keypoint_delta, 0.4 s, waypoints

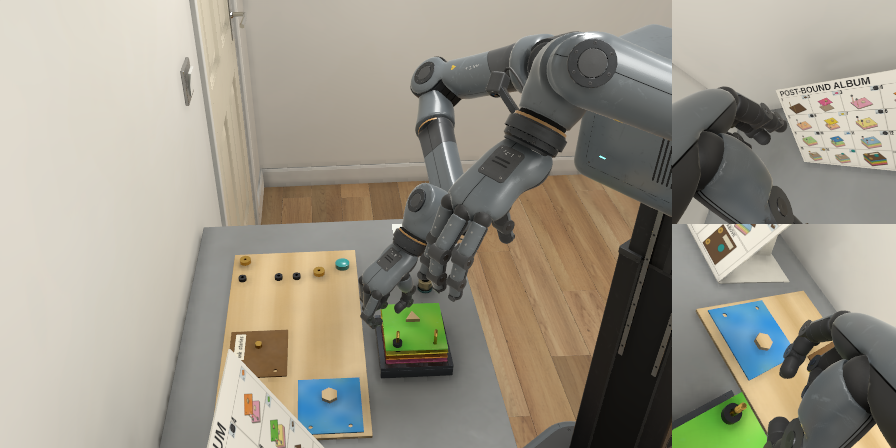R 70 889 963, 1 100 -1, -86 1 -52, 20, tips 17 21 108, 26 71 109, 6 44 75, -13 40 67. L 140 491 635, 0 100 0, 79 0 61, 96, tips 17 13 122, 29 -106 123, 6 -107 125, -18 -107 121. Base. Camera 1858, -2 58 82, 100 3 0

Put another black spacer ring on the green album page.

R376488605508499495494499502t500500500i500500500m500500500r500500500 L500500500 B500500500
